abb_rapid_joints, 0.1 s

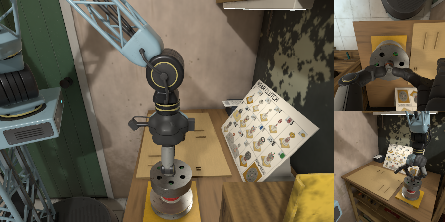R joints 69 31 30 112 -22 42 -90, 487 -426 173, 1 0 -100, 45 89 0, 12, tips 0 -19 158, 30 121 160, 0 16 160, -30 122 160. Torso joints 530. Camera 329 -831 570, 31 83 -46, 93 -37 -4
MoveAbsJ [68.6,30.7,29.6,112.0,-21.5,42.4,-89.7], vmax, fine, tool0;
g_MoveTo 11.6;
Set_thumb [0.0,-18.7,157.9];
Set_index [30.3,121.4,159.6];
Set_middle [0.0,16.2,159.8];
Set_ring [-30.3,121.6,159.8];
Set_torso [530.0];

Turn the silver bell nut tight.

MoveAbsJ [64.2,29.6,23.7,112.1,-16.6,41.2,-68.1], vmax, fine, tool0;
g_MoveTo 0.0;
Set_thumb [0.0,-12.7,154.9];
Set_index [30.3,113.4,165.6];
Set_middle [0.0,6.8,155.3];
Set_ring [-30.3,113.6,165.8];
Set_torso [530.9];
